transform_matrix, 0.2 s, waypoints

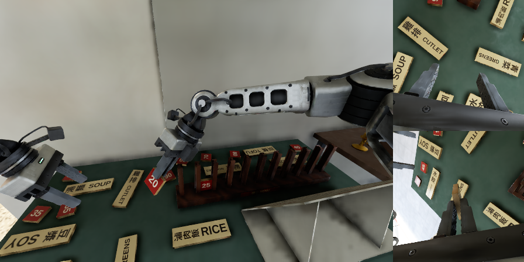R 422 13 206, -11 60 -79, 56 -62 -54, 9. L 438 222 176, 8 -45 -89, -99 -17 0, 66. Base. Camera 128 -19 500, 84 -18 -51, -21 -98 0
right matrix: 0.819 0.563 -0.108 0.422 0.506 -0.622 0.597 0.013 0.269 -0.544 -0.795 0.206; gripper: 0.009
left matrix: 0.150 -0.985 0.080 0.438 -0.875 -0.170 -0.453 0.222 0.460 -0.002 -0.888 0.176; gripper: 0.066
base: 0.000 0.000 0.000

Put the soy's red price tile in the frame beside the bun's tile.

right matrix: 0.594 0.801 -0.076 0.443 0.751 -0.518 0.408 -0.020 0.288 -0.299 -0.910 0.238; gripper: 0.000
left matrix: 0.158 -0.986 0.049 0.473 -0.945 -0.165 -0.282 0.276 0.286 -0.002 -0.958 0.147
